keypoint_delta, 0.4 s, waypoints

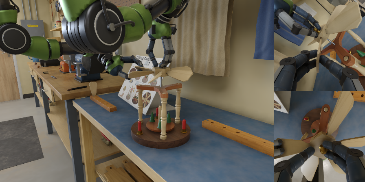R 79 82 731, 0 100 0, 70 0 -71, 17, tips 0 -18 145, 12 15 146, -12 17 146. L 7 114 803, 88 13 -45, -33 85 -40, 0, tips 0 7 145, 12 -9 146, -12 -8 147. Base. Camera 361, -1 24 97, 100 3 0

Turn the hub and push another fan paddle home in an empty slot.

R500500501510499488489499509t500516493i500490497m500488496 L507500494t500486493i500513494m500514493 B500500500
